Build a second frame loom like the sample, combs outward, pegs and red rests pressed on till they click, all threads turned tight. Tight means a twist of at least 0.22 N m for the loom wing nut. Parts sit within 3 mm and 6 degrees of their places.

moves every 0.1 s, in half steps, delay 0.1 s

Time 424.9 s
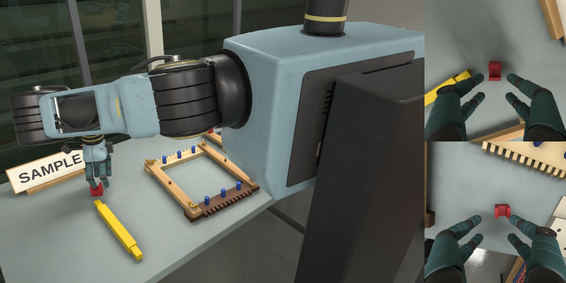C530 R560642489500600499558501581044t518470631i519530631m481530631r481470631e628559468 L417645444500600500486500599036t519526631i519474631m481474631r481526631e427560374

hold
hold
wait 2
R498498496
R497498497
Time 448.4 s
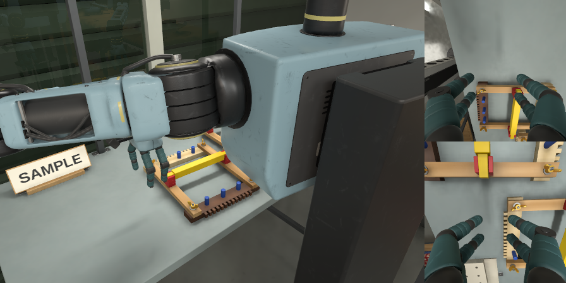C530 R532633497500600500442500581041t518472631i519529631m481528631r481472631e604558477 L461617414500600500441499581069t518543631i519457631m481457631r481543631e422550349

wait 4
L503500500
hold
hold
hold
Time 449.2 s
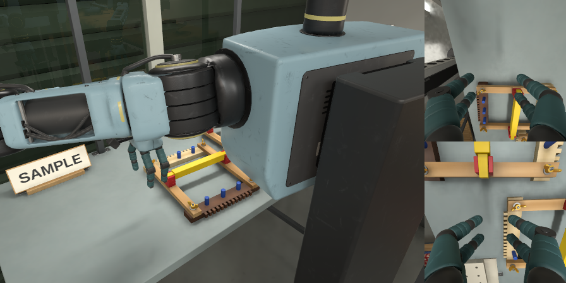C530 R532633497499600500442500581041t518472631i519529631m481528631r481472631e604558477 L461617414499600500441500581069t518543631i519457631m481457631r481543631e422550350

hold
hold
hold
hold
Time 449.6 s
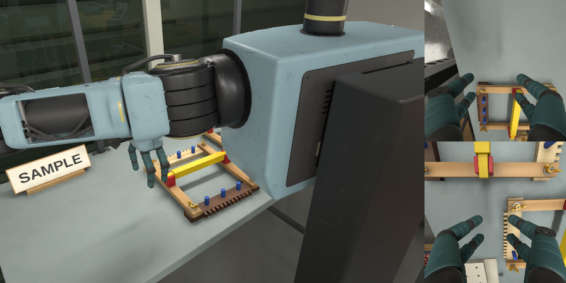C530 R532633497499600500442500581041t518472631i519529631m481528631r481472631e604558477 L461617414499600500441500581069t518543631i519457631m481457631r481543631e422550350

hold
hold
hold
hold
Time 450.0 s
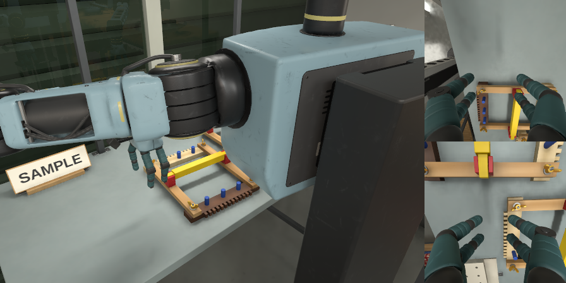C530 R532633497499600500442500581041t518472631i519529631m481528631r481472631e604558477 L461617414499600500441500581069t518543631i519457631m481457631r481543631e422550350

done
